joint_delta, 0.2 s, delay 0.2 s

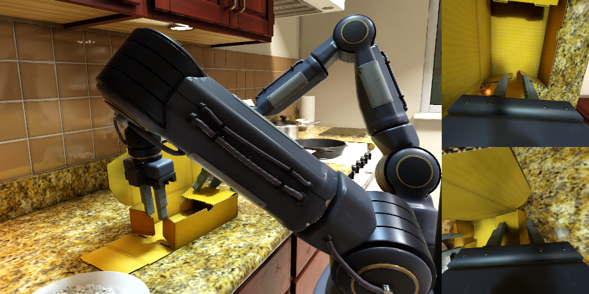R joints -19 26 -6 109 -16 18 34, 527 -82 64, 49 29 -82, -8 -92 -38, 48. L joints 18 43 49 85 -44 75 -56, 511 122 68, -1 -13 -99, -100 10 -1, 32. Torso joints 499. Base. Camera 5 635 341, 54 -82 -19, -84 -54 -2

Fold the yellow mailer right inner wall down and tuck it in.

R312538322512390481631493 L502505495503495497500503 B500500500
